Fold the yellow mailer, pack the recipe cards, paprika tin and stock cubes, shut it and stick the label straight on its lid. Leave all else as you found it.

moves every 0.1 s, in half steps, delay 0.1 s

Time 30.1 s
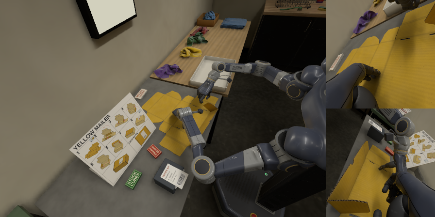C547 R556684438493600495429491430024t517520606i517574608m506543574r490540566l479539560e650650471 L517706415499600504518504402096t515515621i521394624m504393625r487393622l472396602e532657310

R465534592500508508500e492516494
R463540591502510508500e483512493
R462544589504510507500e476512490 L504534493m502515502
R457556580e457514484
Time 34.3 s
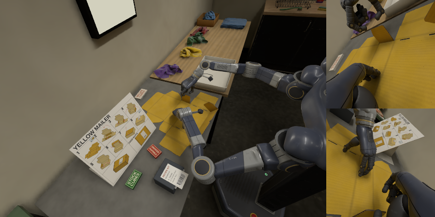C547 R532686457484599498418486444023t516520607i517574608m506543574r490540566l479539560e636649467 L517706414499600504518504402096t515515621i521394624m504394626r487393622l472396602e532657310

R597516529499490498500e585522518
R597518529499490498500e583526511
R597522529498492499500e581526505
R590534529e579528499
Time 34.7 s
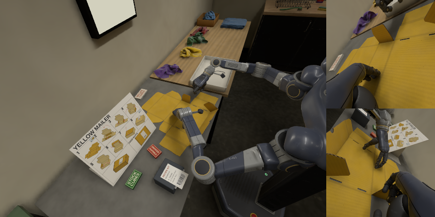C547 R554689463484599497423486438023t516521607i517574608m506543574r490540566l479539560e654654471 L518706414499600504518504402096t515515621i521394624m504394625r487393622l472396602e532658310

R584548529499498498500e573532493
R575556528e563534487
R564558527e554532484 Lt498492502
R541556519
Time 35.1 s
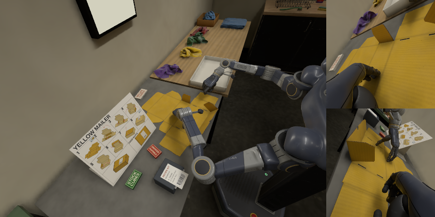C547 R575700470484599497424485437023t516521607i517574608m506543574r490540566l479539560e674663468 L518706414499600504518504402096t514515621i521394624m504394625r487393622l472396602e532658310

R517550509
R502532501 Lt498492502m502512501
hold
hold
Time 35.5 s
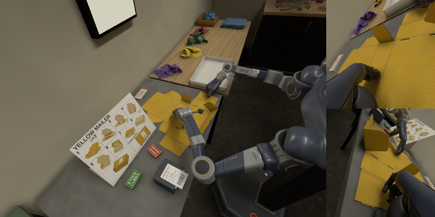C547 R579708472484599496424486437023t516521607i517574608m506543574r490540566l479539560e675667467 L518706415499600504518504402096t514516621i521394624m504395625r487393622l472396602e532658310

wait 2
Lm502511503
hold
R498506499
R494512495
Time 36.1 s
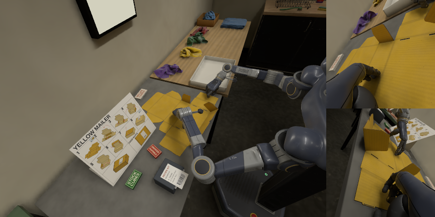C547 R579708472484599496424486437023t516521607i517574608m506543574r490540566l479539560e675667467 L517706415499600504518504402096t515515622i521394624m504394625r487393622l472396602e532658310

R493512492 Lt498493501
R492506488
R489504484t501500500
R487504485
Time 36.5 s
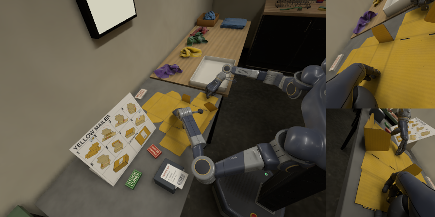C547 R578709471485599497424486437024t515520606i517574608m506543574r490540566l479539560e675667466 L517706414499600504518504402096t515515621i521394624m504394625r487393622l472396602e532658310

R489500484
R492496486
R492488486t503502499
R492478486t503503498e500486506 Lt499492502m501511503
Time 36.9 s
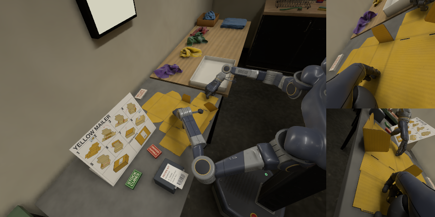C547 R577709470485599497424486437026t515518608i517574608m506543574r490540566l479539560e674667467 L517706415498600504518504402096t514515621i521394624m504394625r487393622l472396602e532658310

R488466483t503504498
R485456479t503505497
R478448469t503506497 Lm501510502
R474448462t503507497 Lt500492502
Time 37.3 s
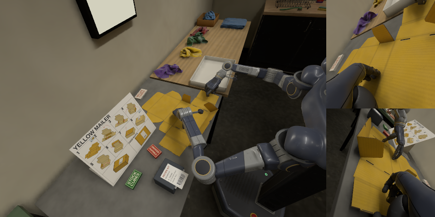C547 R576701468485599497424486437027t517517607i517574608m506543574r490540566l479539560e674664468 L518706415498600504518505402096t514516621i521394624m504395626r487393622l472396602e532658309

R478466467t503507497 Lm501509502
R488490481t502506498
hold
Rt501502500 Lt501493502m501509502
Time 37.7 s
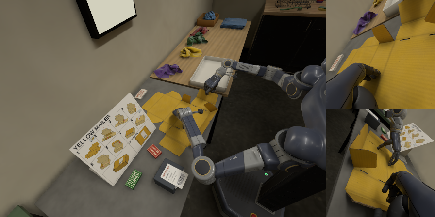C547 R573694464485599497424486436021t518523604i517574608m506543574r490540566l479539560e671660470 L518706414499600504518504402096t514515621i521394624m504394626r487393622l472396602e532658310

Rt501501501
Rt501500501
R509512510t501500502e512500498 Lm501508502
R529522533e525506494 Lt501492502
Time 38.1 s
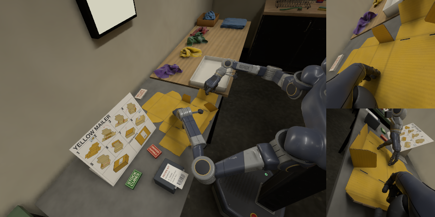C547 R573694464485599497424486436021t517523604i517574608m506543574r490540566l479539560e671661470 L517706415498600504518505402096t514515621i521394624m504395626r487393622l472396602e532658310

R532542536500502500500t501499502e524518491
R520562523t500499501e515530487 Lt501493501
R500556500t499498500e501526489
R483532478 Lt501493501
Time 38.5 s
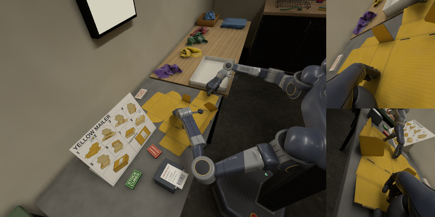C547 R578704470484599497424486437023t518521607i517574608m506543574r490540566l479539560e676664468 L517706414499600504518504402096t514515622i521394624m504394625r487393622l472396602e532658310

R473496464t499500499 Lm501508502
R468470457t500503498
R468446457t500504497
R467428452t500508496e480464516 Lt504494502m502505502
